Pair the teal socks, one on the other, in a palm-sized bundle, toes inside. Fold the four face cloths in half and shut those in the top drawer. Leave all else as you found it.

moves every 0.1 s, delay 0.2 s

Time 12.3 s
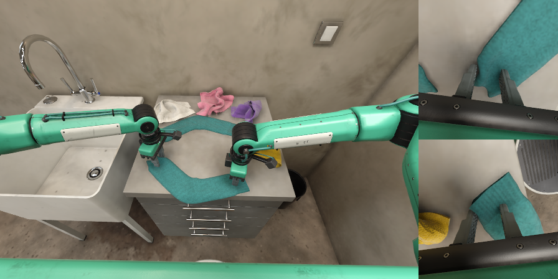C549 R524646331500600500477499403037e612565319 L450646350500600499477499403036e371570307

hold
R501501499500500499493 L500501499500500500494
hold
hold
hold
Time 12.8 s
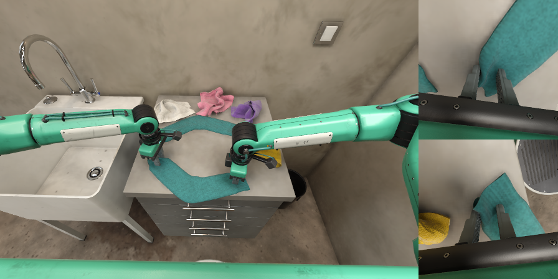C549 R524646331500600500477500403026e612565319 L450646350500600500477500403026e370570307

hold
hold
hold
hold
hold
hold
hold
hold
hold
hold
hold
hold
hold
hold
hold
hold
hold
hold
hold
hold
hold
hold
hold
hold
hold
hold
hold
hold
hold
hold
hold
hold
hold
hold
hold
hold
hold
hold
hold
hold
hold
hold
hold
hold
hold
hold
R500501500501500500494 L500500500500500500493
hold
hold
R501501499500500500500
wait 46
R501501499500500500493 L501500499501500500494
hold
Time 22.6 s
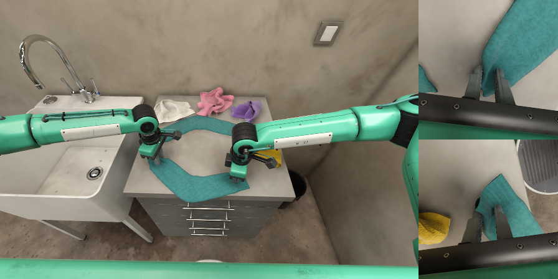C549 R524646331500600500477500403020e612565319 L450646350500600500477500403019e370570307

hold
L500501499500500500497
hold
hold
R500501499500500500496 L500500500500500500497
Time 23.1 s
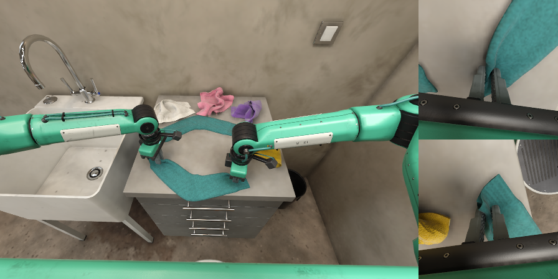C549 R524646331500600500477500403013e612565319 L450646350500600500477500403011e370570307

hold
R500501500501500500497
hold
R501501499500500500504
R501501499500500500495 L500501499500500500495
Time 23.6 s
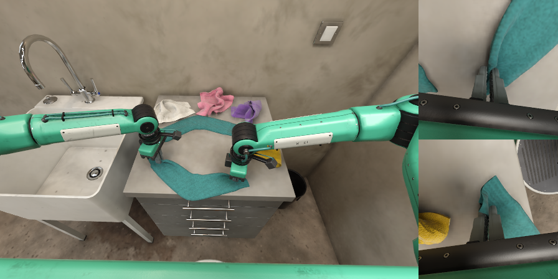C549 R524646331500600500477500403004e612565319 L450646350500600500477500403006e370570307

hold
hold
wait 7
R500495500 L501494500
R500489501 L501488501
R501485501 L500484501
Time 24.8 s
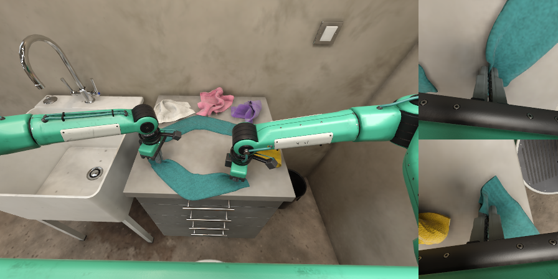C549 R524646331500600500477500403004e613565319 L450646350500600500477500403003e370570307

R501485501 L500483500
R500485501 L501483501
R500484502 L501483502
R501481507 L500481507
R501479512 L500478512e504488505
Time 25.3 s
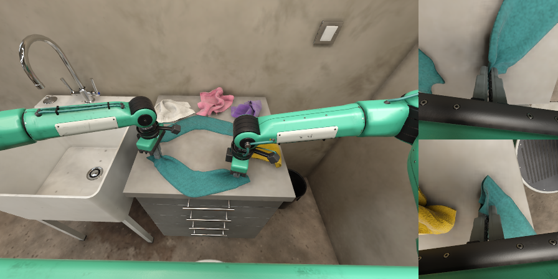C549 R524639332500600500477500403004e613561319 L450639350500600500477500403003e370567307

R501477515 L501476514
R500476515 L501476515
R501476515500500499500 L501476515
R501477515e495485502 L501477514
R500477515 L501476515
